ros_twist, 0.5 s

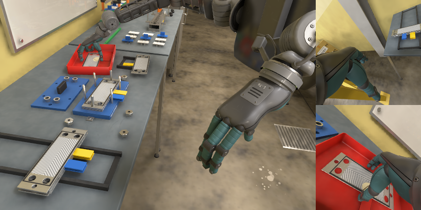R 445 -719 21, 0 -1 -100, 88 -48 0, 85, tips 15 -3 124, 24 97 125, 6 97 126, -10 40 65. L 496 235 229, 0 0 -100, -100 0 0, 96, tips 15 12 123, 21 -106 124, 4 -106 125, -12 -107 122. Base. Camera 792 433 533, -46 -69 -56, -85 53 5

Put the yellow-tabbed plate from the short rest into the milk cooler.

right_twist: {linear: {x: -0.009, y: 0.008, z: 0.055}, angular: {x: 0.00, y: 0.00, z: 0.19}}
right_gripper: {position: 0.084}
right_thumb: {thumb_x: 0.000, thumb_y: 0.000, thumb_z: 0.000}
right_index: {index_x: 0.000, index_y: 0.000, index_z: 0.000}
right_middle: {middle_x: 0.000, middle_y: 0.000, middle_z: 0.000}
right_ring: {ring_x: 0.001, ring_y: 0.000, ring_z: 0.002}
left_twist: {linear: {x: 0.000, y: 0.000, z: 0.000}, angular: {x: 0.00, y: 0.00, z: 0.00}}
left_gripper: {position: 0.096}
left_thumb: {thumb_x: 0.000, thumb_y: 0.000, thumb_z: 0.000}
left_index: {index_x: 0.000, index_y: 0.000, index_z: 0.000}
left_middle: {middle_x: 0.000, middle_y: 0.000, middle_z: 0.000}
left_ring: {ring_x: 0.000, ring_y: 0.000, ring_z: 0.000}
cmd_vel: {linear: {x: 0.000, y: 0.000}, angular: {z: 0.000}}
